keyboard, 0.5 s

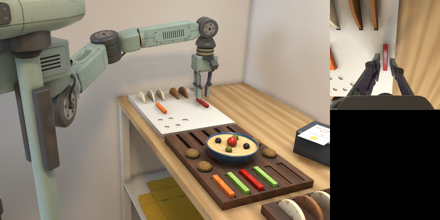R 150 452 1284, 0 100 0, 93 0 37, 24. Base. Camera 517, 1 38 93, 100 -2 0

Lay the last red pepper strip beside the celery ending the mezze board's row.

> f12 w2 e1
